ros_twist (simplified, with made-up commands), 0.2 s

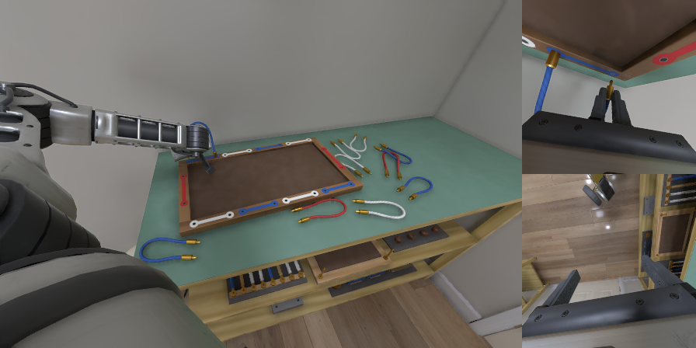R 300 -290 1054, 0 0 -100, 56 83 0, 110. L 413 580 910, 26 73 -63, -94 33 0, 12. Base. Head 35 41. Camera 108 49 1300, 61 44 -66, 58 -81 0

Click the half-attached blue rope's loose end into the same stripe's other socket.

right_twist: {linear: {x: 0.000, y: 0.000, z: 0.000}, angular: {x: 0.00, y: 0.00, z: 0.00}}
right_gripper: {position: 0.110}
left_twist: {linear: {x: 0.000, y: 0.000, z: -0.034}, angular: {x: 0.00, y: 0.00, z: 0.00}}
left_gripper: {position: 0.000}
cmd_vel: {linear: {x: 0.000, y: 0.000}, angular: {z: 0.00}}
head: {pan: 0.00, tilt: 0.00}
